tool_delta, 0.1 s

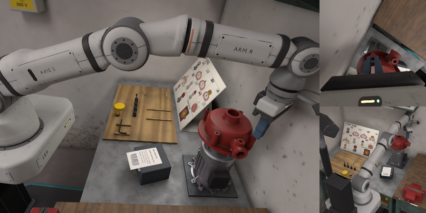R 318 345 399, 0 100 0, -78 0 -63, 9. Base. Camera 637, 6 58 81, 99 -11 0

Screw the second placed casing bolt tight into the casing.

R499502500500500559491
